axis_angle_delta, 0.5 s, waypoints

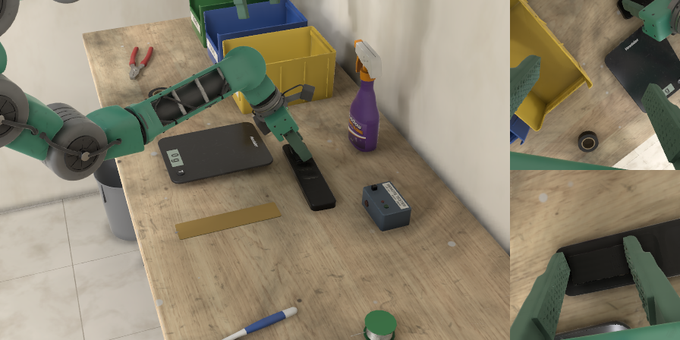R 552 -44 27, 50 -3 -86, -7 -100 0, 54. L 525 150 274, 10 -26 -96, -80 -60 8, 104. Base. Camera 108 -1146 866, 23 76 -60, 95 -31 -2

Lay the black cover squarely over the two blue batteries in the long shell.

right position: 0.0 0.0 -0.2; rotation: 0.08 -0.08 -0.99 0.5; gripper: 6.4
base: 0.0 0.0 0.0
